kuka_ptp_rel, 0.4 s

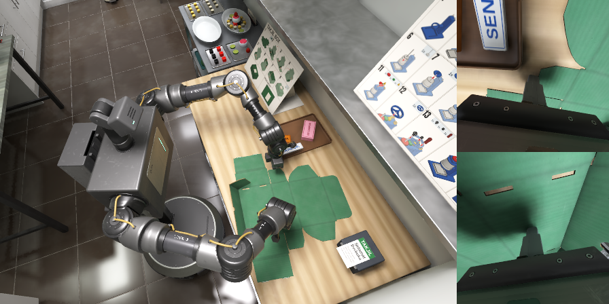R joints 96 20 -114 80 -58 35 51, 532 -117 18, -30 35 -89, -94 -27 21, 0. L joints 104 7 -127 79 -57 20 -6, 590 124 12, 0 0 -100, 18 -98 0, 0. Torso joints 694. Base. Camera 489 -530 1183, -9 53 -84, 100 2 -9

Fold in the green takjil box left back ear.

R: PTP_REL {A1 0.01, A2 0.12, A3 0.02, A4 0.13, A5 0.03, A6 -0.05, A7 0.00}
L: PTP_REL {A1 0.86, A2 -0.21, A3 0.48, A4 0.29, A5 -0.64, A6 0.56, A7 0.33}
L: GRIP(0.3)
